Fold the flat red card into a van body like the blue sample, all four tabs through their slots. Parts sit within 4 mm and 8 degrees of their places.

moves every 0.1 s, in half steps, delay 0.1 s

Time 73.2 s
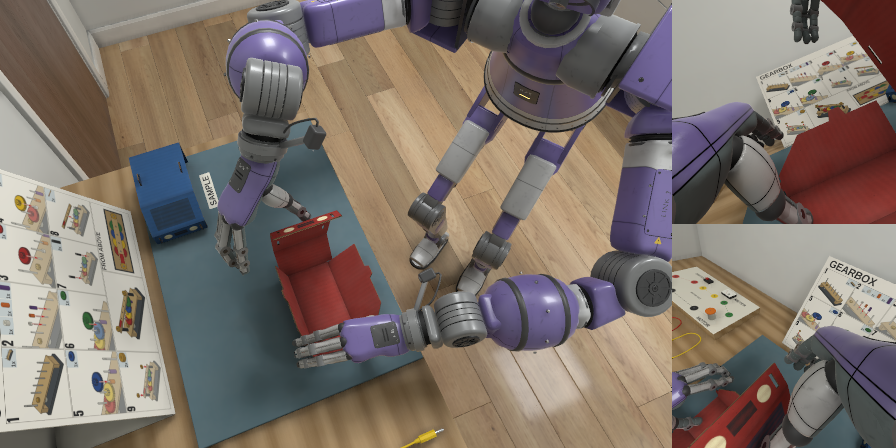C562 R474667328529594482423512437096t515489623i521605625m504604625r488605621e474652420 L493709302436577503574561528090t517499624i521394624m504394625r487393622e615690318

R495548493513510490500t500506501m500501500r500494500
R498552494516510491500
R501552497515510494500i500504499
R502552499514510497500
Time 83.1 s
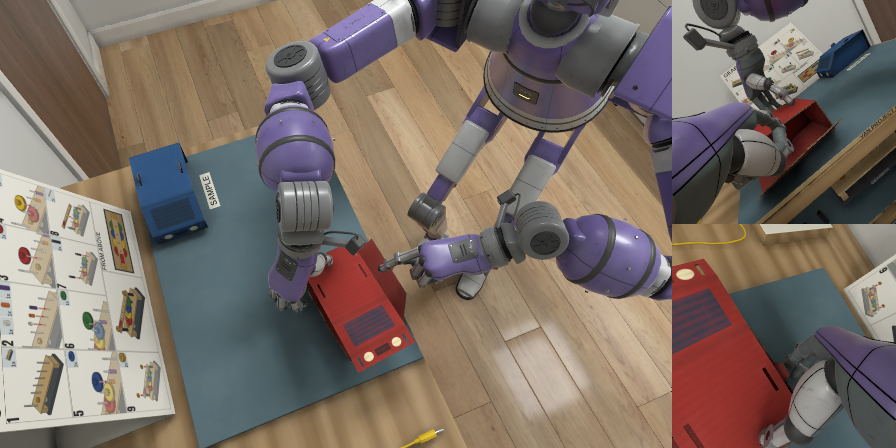C562 R487703326526591531441541430068t515506624i521588626m504588625r487588622e482660402 L532705329463593494592537515000t533422595i529390621m505460564r490463559e644685317

hold
hold
R503500501
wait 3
R515496505501510497500
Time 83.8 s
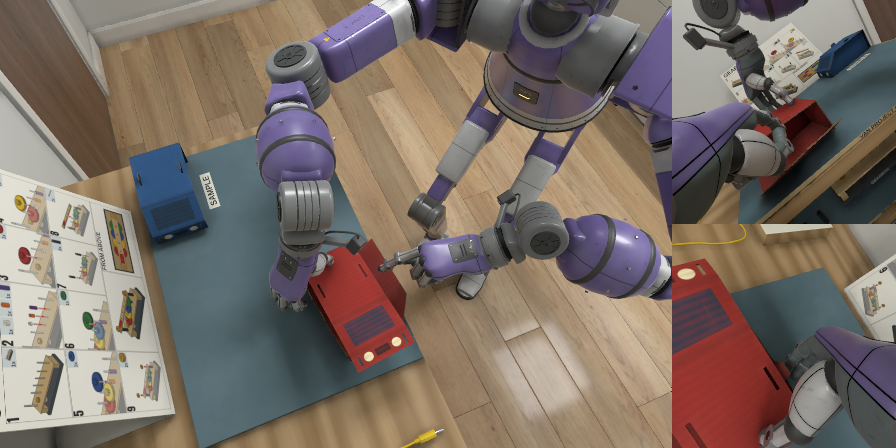C562 R487703326526591531441541430068t515505624i521588626m504588625r487588622e482660403 L532705329463593494592537515000t533422595i529390621m505460564r490463559e644685317

R527492508503518497500t501499501
R523492508504514498500
R510496503500504500500t501499500
R506500498500488500500
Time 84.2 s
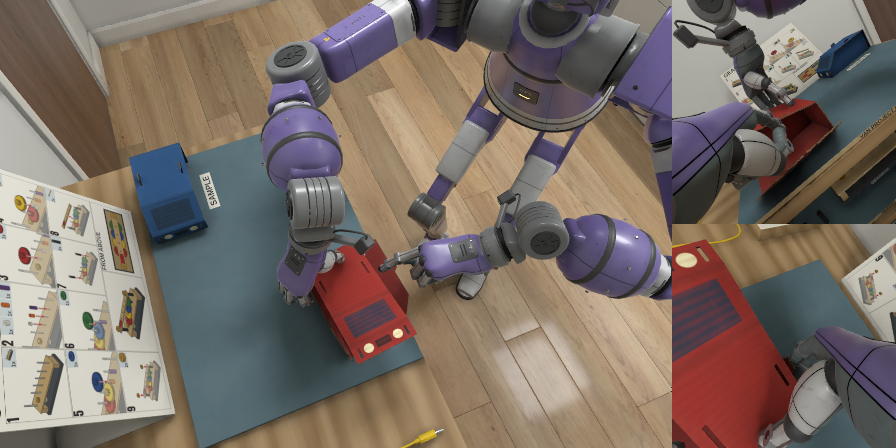C562 R492701327530591530436542436069t515504625i521588626m504588625r487588622e482660403 L532705329463593494592537515000t533422595i529390621m505460564r490463559e644685317

R506504493500478500500t500501500
R508506493498480501500t500501500
R506508493496486502500
hold
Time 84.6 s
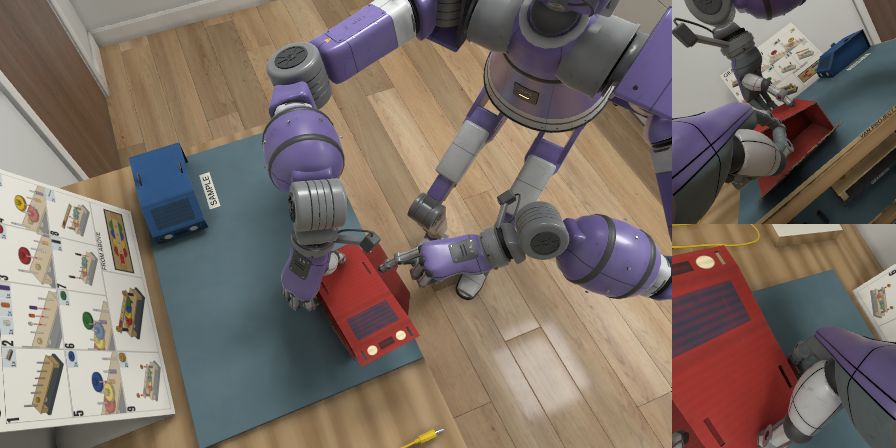C562 R493702326525591533445541427069t516504625i521589626m504588625r487588622e482660402 L532705329463593494592537515000t533422595i529390621m505460564r490463559e644685317

Rt499502500
hold
hold
Rt499502499 L516504513500496500500
L533510528500490500500
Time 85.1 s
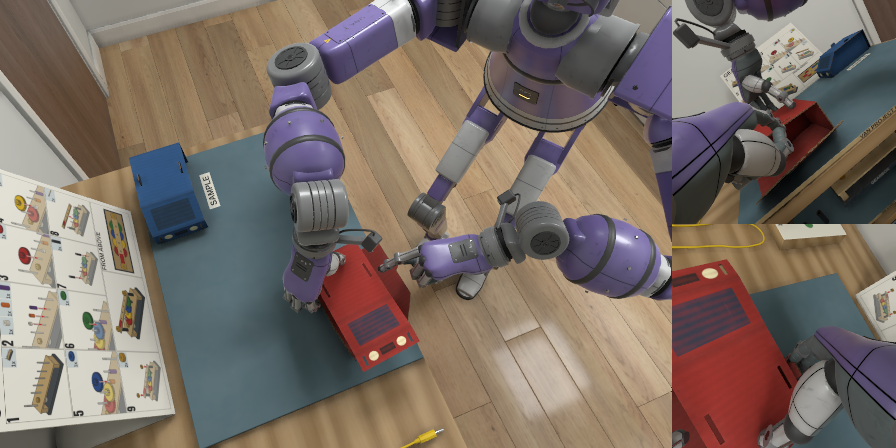C562 R493703326525591533445541427069t515505624i521589626m504588625r487588622e482660402 L533705330463593494591537515000t533422595i529390621m505460564r490463559e645685318

L549520541500486500500
Rt500502500 L553530545500484500500e541520527
R499498503497508503500 L536542535
R496496506494518507500 L510550520500496500500
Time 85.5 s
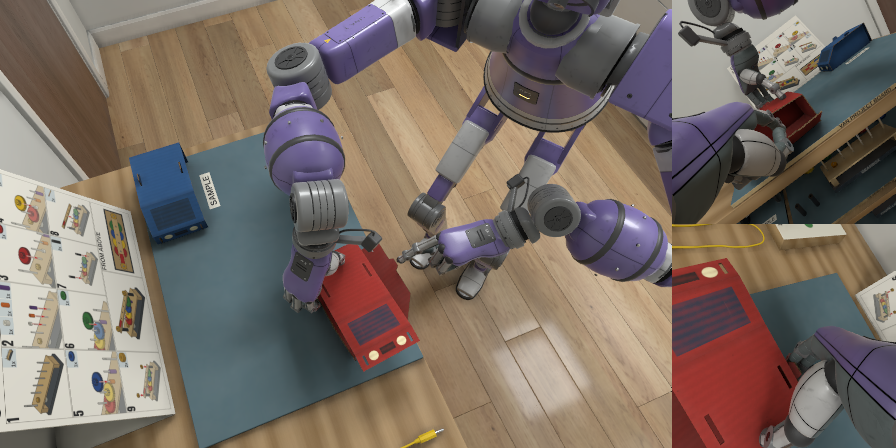C562 R493703326525592531444540428067t514506624i521589626m504588625r487588622e482660402 L543711338464593490589538524000t533422595i529390621m505460564r490463559e652690323

R493494509494528507500 L484542504
R494494511495536504500 L472530496
R494494513497536503500 L475510493
R494494513497534503500t501500501 L483498494
